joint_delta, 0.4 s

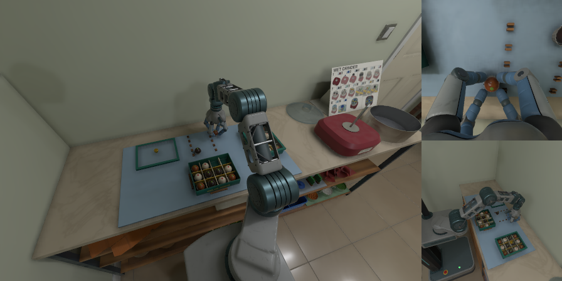R joints 37 -39 46 70 0 63 -44, 679 -86 41, 0 0 -100, 70 72 0, 36, tips 0 -28 157, 27 0 157, 0 27 157, -27 0 157. Torso joints 513. Base. Camera 17 140 705, 66 -20 -73, -29 -96 0

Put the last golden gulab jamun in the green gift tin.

R500500500500500500500478t500505500i492500498m500492498r507500498 B500500500
